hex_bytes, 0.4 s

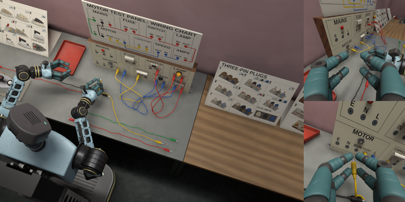R -269 1584 778, 34 24 91, 89 -38 -24, 3, tips 19 -10 131, 19 10 131, -19 11 131, -19 -12 132. L -418 1473 801, 92 29 26, 28 0 -96, 23, tips 19 19 131, 19 -20 131, -19 -19 131, -19 19 131. Base. Camera 1682, 2 92 39, 100 -2 0

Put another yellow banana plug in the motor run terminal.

77D82798666F86766BF938008008008008008008007F380080081D7EB800800800800800800CBA800800800800800800800800800800800800800800800
